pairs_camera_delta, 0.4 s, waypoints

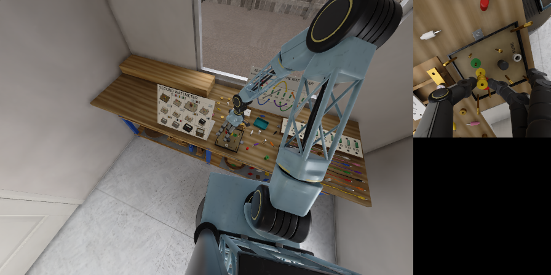R 184 -61 987, -4 53 85, -76 53 -37, 19, tips 0 -23 176, 30 102 173, 0 20 178, -30 100 174. Base. Camera 1663, 0 -49 -87

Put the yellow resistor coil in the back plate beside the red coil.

position x=+1 y=+2 z=+2 rotation rx=+0.6 ry=+0.0 rz=+0.0 grip=-15 thumb thumb_x=+0 thumb_y=+5 thumb_z=-1 index index_x=+0 index_y=+0 index_z=+0 middle middle_x=+0 middle_y=-8 middle_z=-2 ring ring_x=+0 ring_y=+0 ring_z=+0 | base forward=+0 left=+0 turn_left=+0.0
